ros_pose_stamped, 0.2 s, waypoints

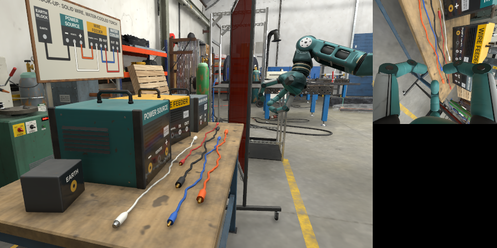R 315 431 218, 18 68 -71, 74 38 55, 36, tips 0 -26 136, 23 13 137, -23 13 137. Base. Camera -597 578 344, 96 16 -22, 16 -99 -1
pose: {position: {x: 0.3147, y: 0.4313, z: 0.2181}, orientation: {x: -0.415, y: -0.828, z: -0.369, w: 0.078}}
gripper: {position: 0.0361}
thumb: {thumb_x: 0.0000, thumb_y: -0.0263, thumb_z: 0.1364}
index: {index_x: 0.0229, index_y: 0.0132, index_z: 0.1366}
middle: {middle_x: -0.0229, middle_y: 0.0132, middle_z: 0.1366}
base: {forward: 0.0000, left: 0.0000, turn_left: 0.000}

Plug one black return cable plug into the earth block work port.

pose: {position: {x: 0.3140, y: 0.4320, z: 0.2180}, orientation: {x: -0.415, y: -0.828, z: -0.369, w: 0.078}}
gripper: {position: 0.0360}
thumb: {thumb_x: 0.0000, thumb_y: -0.0256, thumb_z: 0.1362}
index: {index_x: 0.0232, index_y: 0.0132, index_z: 0.1367}
middle: {middle_x: -0.0232, middle_y: 0.0132, middle_z: 0.1367}
base: {forward: 0.0044, left: 0.0000, turn_left: 0.010}
